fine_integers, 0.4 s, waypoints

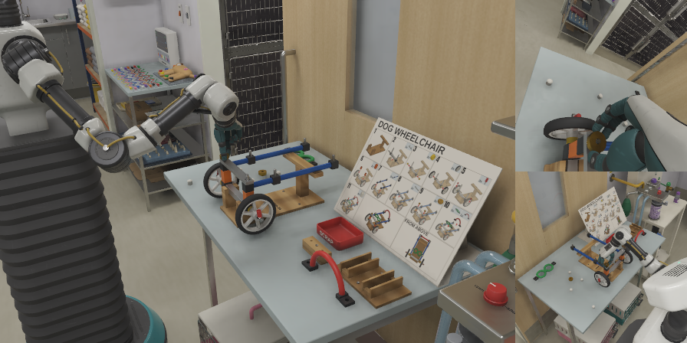R 480 -359 170, -1 0 -100, 46 89 -1, 23, tips 14 28 125, 24 67 125, 6 66 126, -10 40 66, -21 39 60. Base. Camera 0 -1630 734, 38 82 -42, 90 -44 -5
48016,-35852,16967,-7355,-30481,96,2317,1417,2816,12458,2432,6675,12538,588,6592,12560,-992,4016,6613,-2105,3921,5967,0,0,0

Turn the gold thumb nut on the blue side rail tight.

47915,-35788,17045,-13719,-28217,8,466,1999,6345,10945,2098,4841,11899,523,4769,11703,-989,4015,6110,-2026,3928,5516,-6,-2,-2
